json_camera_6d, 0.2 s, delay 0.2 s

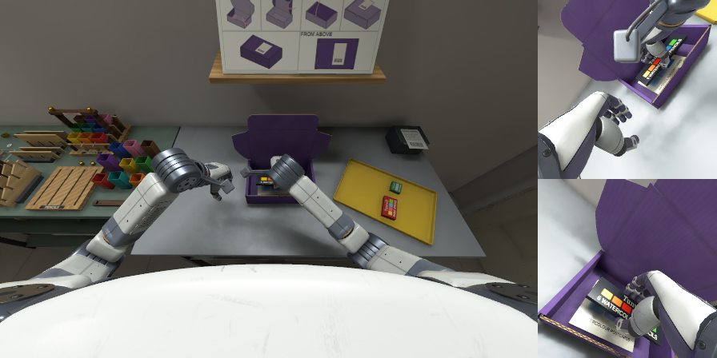R 26 -2 663, 0 53 85, 0 -85 53, 43, tips 15 16 124, 21 75 126, 4 74 125, -13 73 122, -27 71 109. L -147 39 575, -5 64 76, -34 71 -62, 34, tips 15 -22 124, 21 -71 125, 4 -71 125, -13 -71 121, -28 -73 110. Base. Head 0 57. Camera 1427, 0 -54 -84
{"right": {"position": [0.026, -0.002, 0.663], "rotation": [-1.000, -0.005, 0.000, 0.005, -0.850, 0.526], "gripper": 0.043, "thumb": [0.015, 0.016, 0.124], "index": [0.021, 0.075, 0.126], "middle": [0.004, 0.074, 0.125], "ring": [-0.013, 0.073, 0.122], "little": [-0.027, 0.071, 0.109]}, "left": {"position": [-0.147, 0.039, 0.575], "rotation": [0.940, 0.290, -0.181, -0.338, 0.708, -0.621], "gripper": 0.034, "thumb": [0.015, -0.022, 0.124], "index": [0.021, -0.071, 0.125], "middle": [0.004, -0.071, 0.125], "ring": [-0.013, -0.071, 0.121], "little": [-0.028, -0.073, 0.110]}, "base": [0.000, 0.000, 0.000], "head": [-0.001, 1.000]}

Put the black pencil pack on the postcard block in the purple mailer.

{"right": {"position": [0.027, 0.018, 0.693], "rotation": [-1.000, -0.005, 0.000, 0.004, -0.851, 0.526], "gripper": 0.028, "thumb": [0.016, 0.029, 0.123], "index": [0.021, 0.068, 0.125], "middle": [0.004, 0.072, 0.124], "ring": [-0.013, 0.071, 0.121], "little": [-0.027, 0.071, 0.109]}, "left": {"position": [-0.147, 0.039, 0.575], "rotation": [0.940, 0.290, -0.181, -0.338, 0.707, -0.621], "gripper": 0.034, "thumb": [0.015, -0.022, 0.124], "index": [0.021, -0.071, 0.125], "middle": [0.004, -0.071, 0.125], "ring": [-0.013, -0.070, 0.121], "little": [-0.028, -0.073, 0.109]}, "base": [0.000, 0.000, 0.000], "head": [-0.002, 1.000]}
